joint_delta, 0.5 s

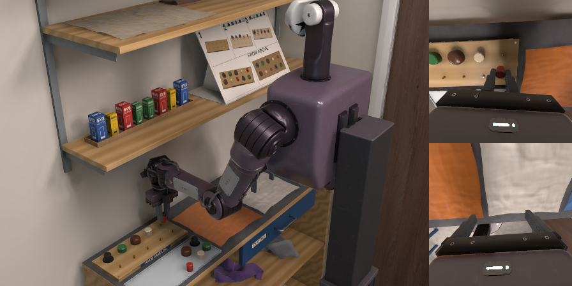R joints -7 -8 20 104 -45 -97 24, 392 -265 922, 0 0 -100, 0 -100 0, 110. L joints 24 -4 -10 62 -10 -86 13, 561 116 898, 0 0 -100, -13 -99 0, 21. Torso joints 916. Base. Camera -575 1154 1966, 58 -68 -45, -76 -64 -1

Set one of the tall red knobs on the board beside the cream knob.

R499499501502500500500500 L575483489360552564541480 B500500500
